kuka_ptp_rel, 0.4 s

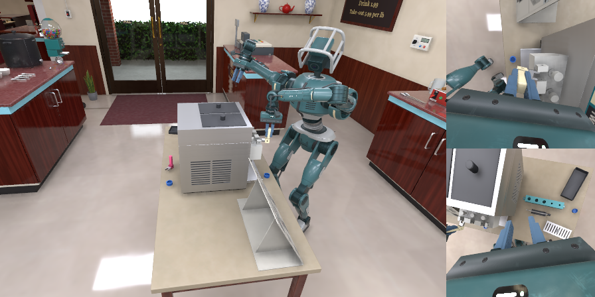R joints 140 67 -98 113 104 -102 52, 400 -310 497, 41 -4 -91, -9 -100 0, 33. L joints 117 17 -111 96 106 -80 119, 460 52 298, 12 11 -99, 72 -69 1, 13. Torso joints 363. Base. Camera 1434 844 944, -55 -66 -52, -78 62 3

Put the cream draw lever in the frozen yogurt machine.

L: PTP_REL {A1 -0.26, A2 -2.41, A3 -0.16, A4 -2.64, A5 1.00, A6 -0.76, A7 6.13}
L: GRIP(0.2)
